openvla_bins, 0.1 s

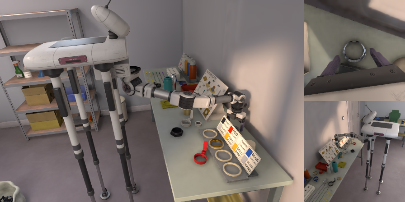R 563 172 1383, 8 88 46, 60 33 -73, 92. Base. Camera 1669, -8 -88 -46

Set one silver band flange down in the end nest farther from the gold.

128 131 129 128 128 128 212 128 128 128
